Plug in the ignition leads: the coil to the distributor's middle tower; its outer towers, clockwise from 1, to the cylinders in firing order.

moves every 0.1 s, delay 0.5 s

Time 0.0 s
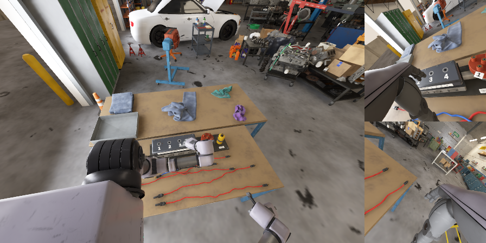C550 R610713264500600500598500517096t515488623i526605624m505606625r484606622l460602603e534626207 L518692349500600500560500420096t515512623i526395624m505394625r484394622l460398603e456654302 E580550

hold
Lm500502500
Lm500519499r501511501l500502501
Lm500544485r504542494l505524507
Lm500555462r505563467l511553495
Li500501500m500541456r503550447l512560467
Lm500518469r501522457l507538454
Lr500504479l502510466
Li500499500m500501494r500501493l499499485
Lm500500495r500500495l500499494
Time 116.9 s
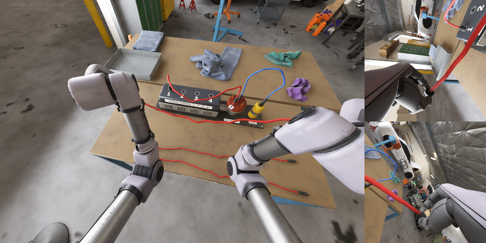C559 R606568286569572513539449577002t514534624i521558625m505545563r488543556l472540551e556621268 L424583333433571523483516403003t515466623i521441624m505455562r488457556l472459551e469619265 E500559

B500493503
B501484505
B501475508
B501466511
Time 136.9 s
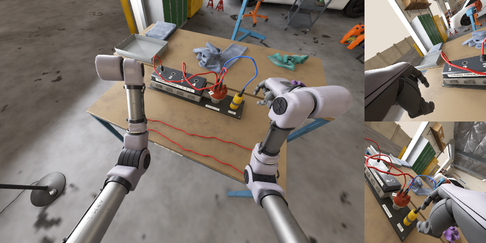C559 R582600331507596527505472596016t515525624i522568626m505543574r489540566l473537559e572632256 L440605368495597524525525406021t515478624i523429626m505456574r489460566l473462560e457616270 E500559

R512545483493513487500 L490537495497504517500
R512544483493513486500 L491536497497504516500
R512542483493512486500 L490536497497505516500
R511540482492512486500 L490536498496505516500
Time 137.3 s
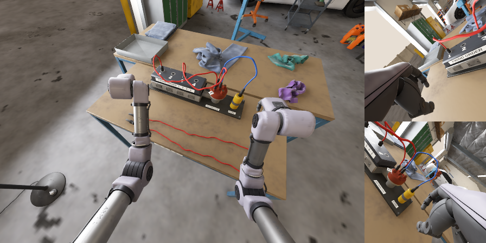C559 R591618324529594518518476595016t515525624i522568626m505543574r489540566l473537559e563643242 L433620365474593525513529405021t515478624i523429626m505456574r489460566l473462560e458627262 E500559

R511537481492511487500 L491537498495505516500
R511533482492511487500 L493535500495505515500
R511528482493510488500 L494532500496505513500
R510524482495507491500 L494529500497503509500
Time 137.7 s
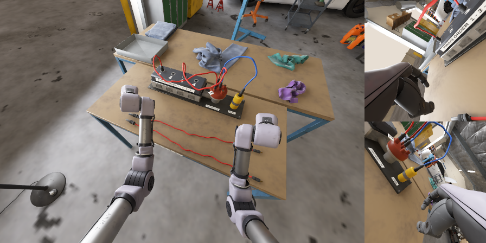C559 R597636316549587502531480593016t515525624i522568626m505543574r489540566l473537559e555649230 L428635363454585524500527404021t515478624i523429626m505456574r489460566l473462560e458633255 E500559

R509518483497504495500 L494524500499502505500
R506511489498502498500 L496514500
R503504496499501499500 L499505500500500501500
L500499501
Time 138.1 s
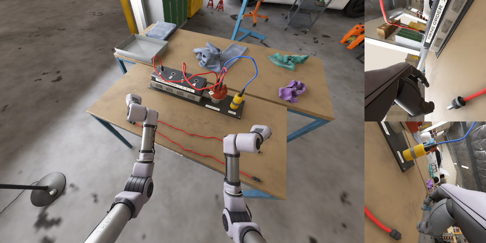C559 R602651307563576484543483589016t515525624i522568626m505543574r489540566l473537559e553652221 L424649362438575522488519403021t515478624i523429626m505456574r489460566l473462560e457637251 E500559

hold
hold
hold
hold
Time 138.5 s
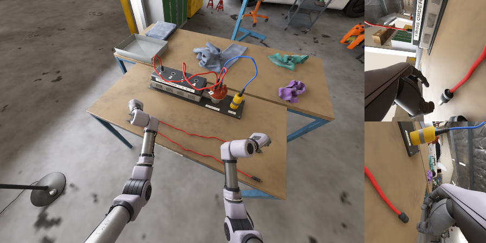C559 R606657301567571477547484587016t515525624i522568626m505543574r489540566l473537559e554653216 L422657362433571523484516403021t515478624i523429626m505456574r489460566l473462560e455638249 E500559

hold
R500499501
L501499500
hold
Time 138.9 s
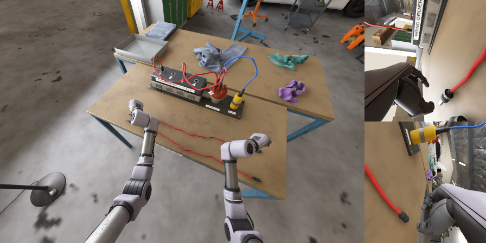C559 R606657301567571477547484587016t515525624i522568626m505543574r489540566l473537559e554653216 L422657362433570523484516403021t515478624i523429626m505456574r489460566l473462560e455638249 E500559

hold
hold
R501511499500499500500 L499511498
R501521498500498500500 L499521497
R500526497 L500527495499500500500
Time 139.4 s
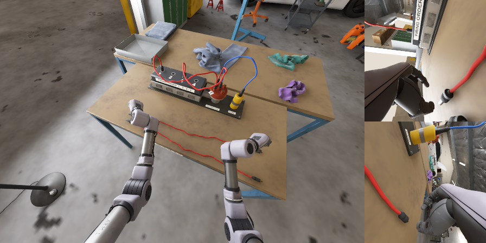C559 R606657302567571477547484587016t515525624i522568626m505543574r489540566l473537559e554653217 L422657362433571523484516403021t515478624i523429626m505456574r489460566l473462560e455638249 E500559

R500525498500499500500 L500525497
R500520500 L500520500
R500514500 L500513501
L501507500
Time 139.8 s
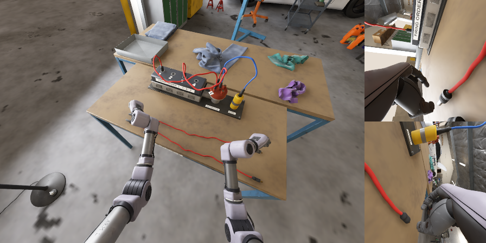C559 R606661301567571478546484588016t515525624i522568626m505543574r489540566l473537559e555653214 L422661362433571523484516403021t515478624i523429626m505456574r489460566l473462560e455639248 E500559

R500503500
hold
Rt502500500
Rt502502500i500498500 Lt502499500i500501500
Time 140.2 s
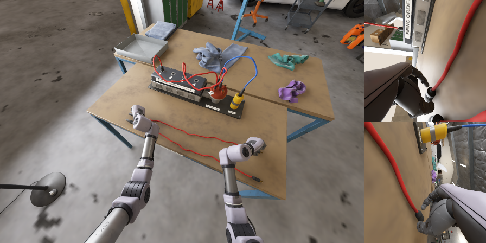C559 R606669301568570478545484588016t515525624i522568626m505543574r489540566l473537559e555654212 L422669361433571522484515402021t515478624i523429626m505456574r489460566l473462560e454640247 E500559

R500500500t502505500i500495500 L500500500t501495500i499505500
R500498500 L500499500
Rt502505500i500495500 L500499500i499505500
Rt501504500i500495500 Lt501496500i500505500
Rt500503500i499495500 Lt501497500i500505500
Rt500504500i500495500 Lt500496500i499505500
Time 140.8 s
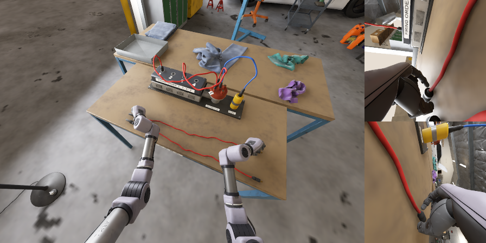C559 R606670301568570478545484588015t513525624i522567626m505543574r489540566l473537559e555654212 L422670361433571522484515402020t514478624i523430626m505456574r489460566l473462560e454640247 E500559

Rt500499500i500498500 Lt500496500i499505500
Rt501508498i499491497m500500499r500500499l500500499 Lt501496499i500505498
Rt502516495i499484493m500500497r500500497l500500498 Lt502488497i499513495m500500497r500500498l500500498
Rt502523492i498479490l500500497 Lt502480493i498520491r500500497
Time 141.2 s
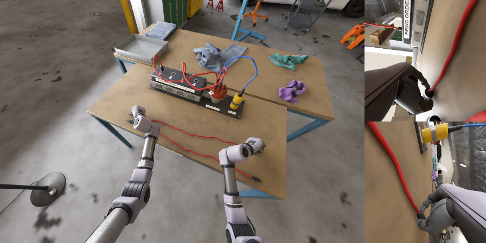C559 R606669301567571478545484588006t515531624i522560626m505543574r489540566l473537559e555654212 L422669361433571522484515402011t515473624i522437626m505456574r489460566l473462560e454640247 E500559

Rm500500497r500500497 Lt502478492i498520491m500500497l500500497
Rt504523491i498479490m500500497r500500497l500500498 Lt503478492i498520491m500500497r500500497
Rt506522492m500500497l500500498 Lm500500497r500500497l500500498
Rm500500497r500500497l500500498 Lt505481494i498520491m500500497l500500498
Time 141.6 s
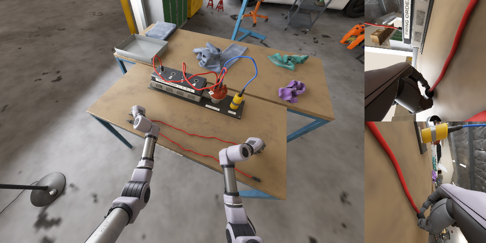C559 R606669301568571478545484588004t515532624i521558626m505543574r489540566l473537559e555654212 L422669361433571522484516402008t515471624i522440626m505456574r489460566l473462560e454640247 E500559

R499499498 L500498500m500500497r500500497l500500498
R496496490t507522492m500500497r500501497l500501498 L503491499
R492491482501500500500 L506482499500499498500m500500497r500499497l500499498
R489481476503499502500m500500497r500501498l500501498 L510469499500497493500
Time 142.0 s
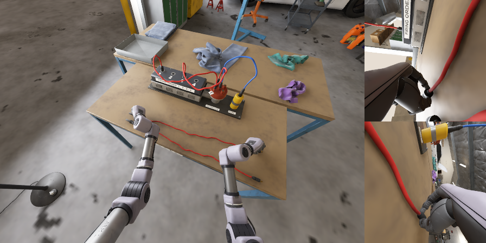C559 R606669301567571478545484588001t512534624i521557625m505544570r489540562l473537556e555654212 L422669361433571522484516402003t513467623i521442625m505456570r489460562l473462557e454640247 E500559

R489470477506498503500 L513459500500496488500m500500497l500499498
R491460483508497504500m500501498r500501498l500501499 L516450502501495484500t506482493m500499498r500499499l500499498
R493457491509497504500 L517450503500495484500
R495452497508498504500 L518447504500494484500
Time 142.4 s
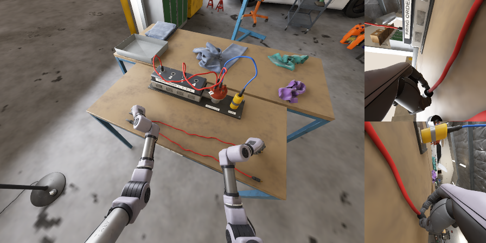C559 R605668298567571479545484588002t513534624i521557625m505544566r488541558l473538554e553654208 L423667361433571522484516402002t513467623i521443625m505456566r489460559l473462554e455640247 E500559

R496451502508498504500t507522492m500501499r500501500l500501499 L518449504499495485500r500499499l500499499
R497448504508498504500 L518448504499495485500
R497449505508498504500 L518448504499495486500
R496449506507498503500 L519450504500495486500
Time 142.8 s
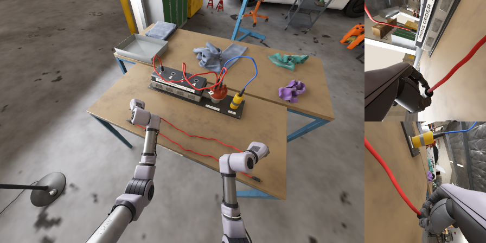C559 R600655291565575488543478588002t513533624i521557625m505544564r488542556l473539552e548654202 L429650361446582519493519402003t513467623i521442625m505456563r488459557l472461552e460635253 E500559

R496447507507497503500 L520449504500495486500
R495448508507497504500 L519451505499495487500
R495447507507498504500 L520450506499495487500
R493447507507498504500 L521450506499495486500
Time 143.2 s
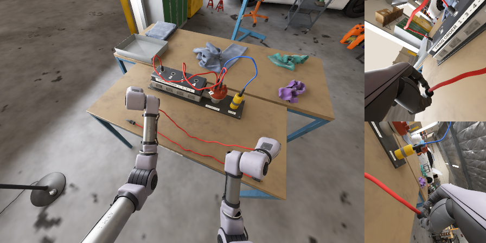C559 R599635291560580499541470586003t513533624i521557625m505545563r488543556l472540551e546653213 L437629362463592515504518402003t514467623i521442625m505455563r488457556l472460551e463625262 E500559

R492448506508497503500 L520452506499495486500
R490446505508497504500 L521451506499495486500
R490447504508497504500 L522451507498495486500
R489449503508497504500 L522453507498495486500
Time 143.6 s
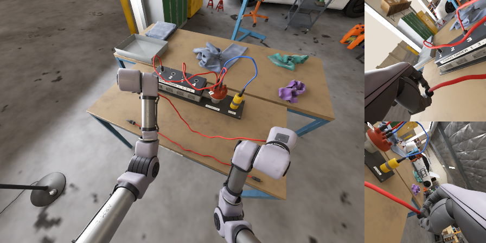C559 R596613295556582510540463584003t513533624i521557625m505545563r488543556l472540551e544647234 L446608364481597513515516402003t514467623i521442625m505455563r488457556l472460551e465611272 E500559

R488454501508497504500t508523491 L521457507499495486500
R488463498507497504500 L520463506500497491500
R491473497506497503500 L519469505500499496500
R496485497 L513482503
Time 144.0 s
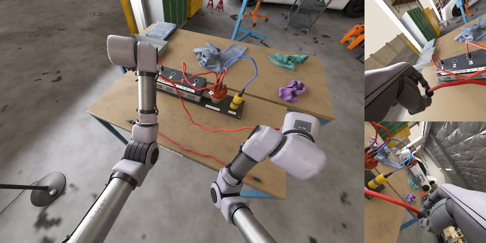C559 R593591297551583521539456581003t513533624i521557625m505545563r488543556l472540551e540633256 L456588366500599510525510404003t514467623i521442625m505455563r488457556l472460551e466594279 E500559

L505493501
hold
R500500500
hold
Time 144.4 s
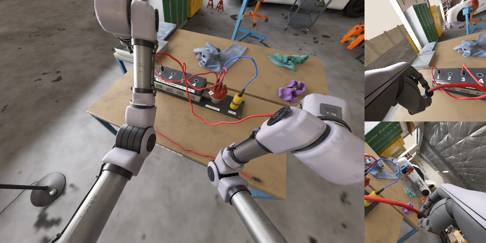C559 R588573298545583533538449578003t514533624i521557625m505545563r488543556l472540551e536618268 L465571369514599509531505405003t514467623i521442625m505455563r488457556l472460551e467579283 E500559

hold
hold
hold
hold
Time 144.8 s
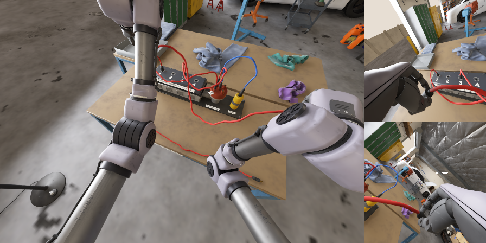C559 R587571298544583534537448577003t515533624i521557625m505545563r488543556l472540551e536617269 L467568369515598509531504405003t514467623i521442625m505455563r488457556l472460551e468577283 E500559

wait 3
L500500500
hold
B503496500
B508487500
B516477500
B522467500
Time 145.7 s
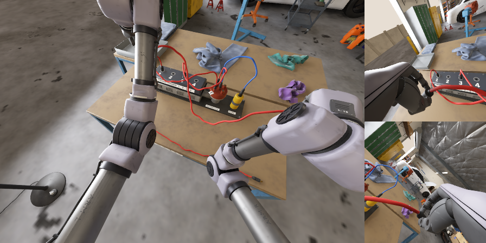C559 R587571298544583534537448577003t515533624i521557625m505545563r488543556l472540551e536617269 L467568369515598509531504405003t514467623i521442625m505455563r488457556l472460551e468577283 E500559

B529458500
Lt506481494 B533452500
B536448500
B536446500
R500500500500500501500 B536446500
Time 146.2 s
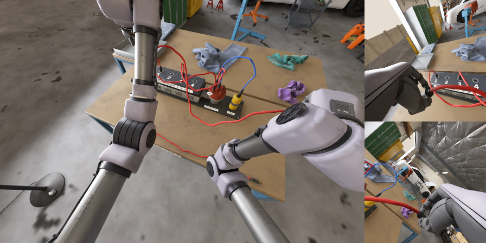C559 R587571297544583534537448577003t515533624i521557625m505545563r488543556l472540551e538617270 L467568369515598509531504405003t514467623i521442625m505455563r488457556l472460551e470577284 E500559

B535447499
B534450499
B530456500
R499500500 B524465500
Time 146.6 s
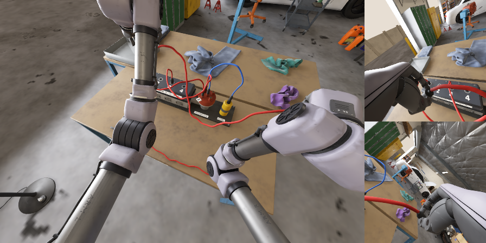C559 R587571298544583534537448577003t515533624i521557625m505545563r488543556l472540551e539617271 L467568369515598509531504405003t514467623i521443625m505455563r488457556l472460551e470577285 E500559

B517475500
B510485500
hold
hold
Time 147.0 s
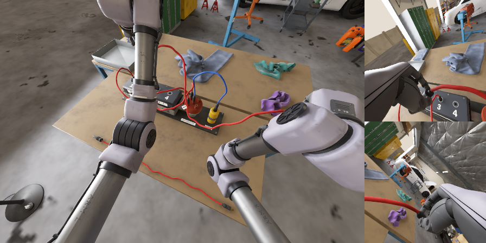C559 R587570298544583535537448577003t515533624i521557625m505545563r488543556l472540551e538617270 L467568369515598510531505405003t514467624i521443625m505455563r488457556l472460551e469577284 E500559

hold
hold
hold
hold
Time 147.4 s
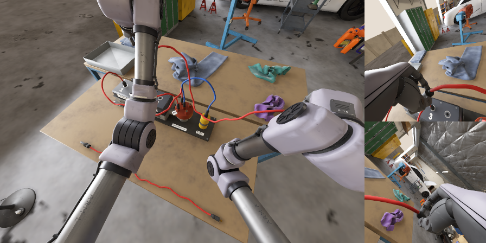C559 R587571298544583535537448577003t515533624i521557625m505545563r488543556l472540551e536617269 L467568369515598509531505405003t514467624i521443625m505455563r488457556l472460551e467577282 E500559

hold
hold
hold
hold
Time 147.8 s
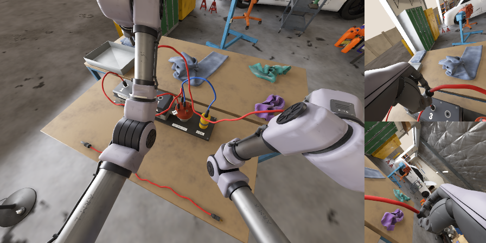C559 R587571298544583534537448577003t515533624i521557625m505545563r488543556l472540551e536617269 L467568369515598509531504405003t514467624i521443625m505455563r488457556l472460551e468577283 E500559

hold
hold
hold
hold
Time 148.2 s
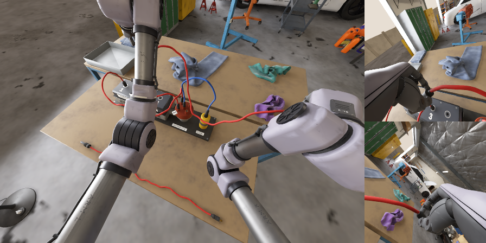C559 R587571298544583534537448577003t515533624i521557625m505545563r488543556l472540551e536617269 L467568369515598509531504405003t514467624i521443625m505455563r488457556l472460551e468577283 E500559

hold
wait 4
R499500503
R494502518 L500500503500499498500
R488503536500499501500 L501501505500498496500
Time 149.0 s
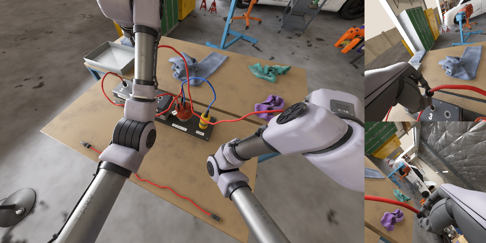C559 R587571298544583534537448577003t515533624i521557625m505545563r488543556l472540551e536617269 L467568369515598509531504405003t514467624i521443625m505455563r488457556l472460551e468577283 E500559

R481503548499496504500 L500501507500498493500
R478501552499492508500 L500502507501497492500
R474498551498489511500 L498503507501497491500
R471496548498487512500 L498505506500497491500
R466494546497486513500 L497505506500497490500
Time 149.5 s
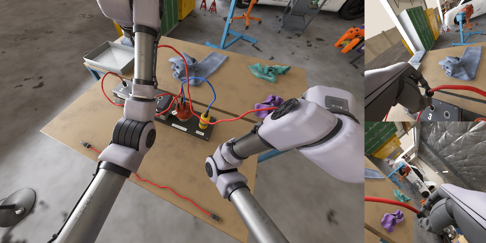C559 R585571305543583534537449577003t515533624i521557625m505545563r488543556l472540551e534618268 L467568370517598510532504405003t514467624i521443625m505455563r488457556l472460551e467576283 E500559

R464493543496486513500 L497506505501497490500
R462492540496486513500 L497507503501497490500
R460492538495485514500 L497508502500497490500
R460492534495485514500 L496509501500497491500
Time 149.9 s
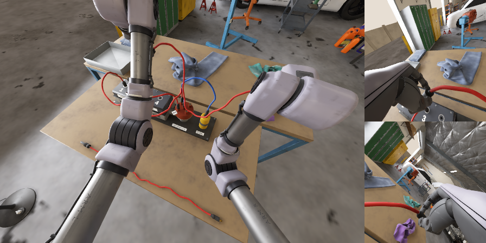C559 R573571326527589536533456584003t515533624i521557625m505545563r488543556l472540551e534613271 L467569373528595511536500407003t514467624i521443625m505455563r488457556l472460551e464577284 E500559

R459493532494485514500 L495511501501497491500
R460496528493486513500 L496513500501497490500
R461498524492486513500 L496514500500497490500
R463501522491487513500 L495516500500497490500
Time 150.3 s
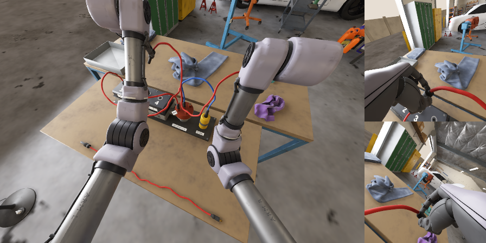C559 R557569343503595533522468592003t515533624i521557625m505545563r488543556l472540551e535603276 L467572375541590513540495408003t514467624i521443625m505455563r488457556l472460551e461581284 E500559

R466504520491488513500 L496518500500497491500
R469509517490488513500 L497521499501497491500
R471514515489489513500 L497523498501498491500
R474521513488489514500 L496527499500498491500
